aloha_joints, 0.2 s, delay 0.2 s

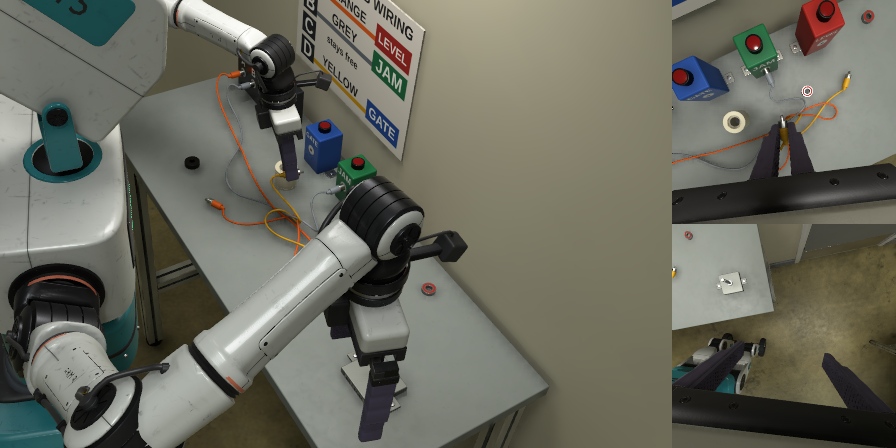R joints 157 55 -126 85 -57 115 -154, 383 -386 1273, 0 0 -100, 0 -100 0, 128. L joints 99 65 -97 115 -90 82 -127, 446 282 990, 15 -6 -99, 4 -100 6, 14. Torso joints 399. Base. Camera 181 -892 2062, 21 67 -71, 97 -22 8
[1.735, 1.130, -1.695, 2.003, -1.574, 1.423, -2.221, 0.11, 2.736, 0.964, -2.193, 1.485, -0.996, 2.010, -2.692, 1.00, 0.399, 0.000, 0.000, 0.000]

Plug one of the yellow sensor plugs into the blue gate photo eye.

[1.720, 1.302, -1.699, 1.852, -1.560, 1.420, -2.339, 0.00, 2.734, 0.970, -2.196, 1.496, -1.001, 2.003, -2.690, 1.00, 0.402, 0.000, 0.000, 0.000]
